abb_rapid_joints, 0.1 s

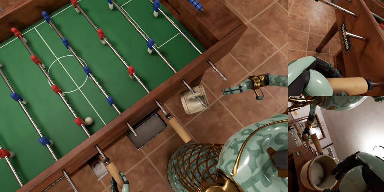R joints 11 58 112 54 11 -88 -165, 276 -223 783, 47 72 -52, 3 57 82, 29, tips 13 18 104, 18 60 105, 4 60 105. L joints 92 124 37 133 -19 36 24, 279 377 858, 90 -25 -36, 0 -82 57, 25, tips 13 -18 104, 19 -56 106, 4 -55 105. Torso joints 681. Camera 242 285 1771, 24 -19 -95, -61 -79 0
T_ROB_R: MoveAbsJ [10.9,57.6,112.5,54.3,10.6,-88.1,-165.4], vmax, fine, tool0;
T_ROB_R: g_MoveTo 29.4;
T_ROB_R: Set_thumb [12.6,18.4,104.4];
T_ROB_R: Set_index [18.0,60.5,105.3];
T_ROB_R: Set_middle [3.8,60.4,104.9];
T_ROB_L: MoveAbsJ [91.6,124.0,37.4,133.2,-19.5,36.1,23.6], vmax, fine, tool0;
T_ROB_L: g_MoveTo 24.6;
T_ROB_L: Set_thumb [13.3,-18.4,104.3];
T_ROB_L: Set_index [19.4,-56.3,105.6];
T_ROB_L: Set_middle [3.6,-54.8,105.2];
Set_torso [681.4];

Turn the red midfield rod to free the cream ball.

T_ROB_R: MoveAbsJ [10.9,57.6,112.5,54.4,10.6,-88.0,-165.4], vmax, fine, tool0;
T_ROB_R: g_MoveTo 29.5;
T_ROB_R: Set_thumb [13.2,18.8,104.2];
T_ROB_R: Set_index [18.0,60.4,105.3];
T_ROB_R: Set_middle [3.8,60.3,104.9];
T_ROB_L: MoveAbsJ [85.2,124.0,45.9,129.0,-8.9,21.0,27.6], vmax, fine, tool0;
T_ROB_L: g_MoveTo 9.9;
T_ROB_L: Set_thumb [15.7,-45.7,94.6];
T_ROB_L: Set_index [16.8,-39.0,99.4];
T_ROB_L: Set_middle [3.5,-45.5,101.5];
